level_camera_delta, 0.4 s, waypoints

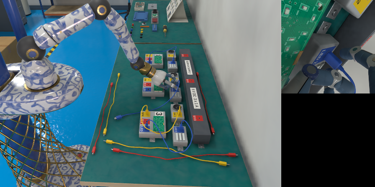R 175 739 1011, 81 59 -9, 59 -81 0, 40, tips 0 28 102, 23 17 145, -22 15 144. Base. Camera 780, -1 61 80, 100 2 0

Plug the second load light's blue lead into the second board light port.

R499499500500500500494t500500501i496495501m502497502 B500500500
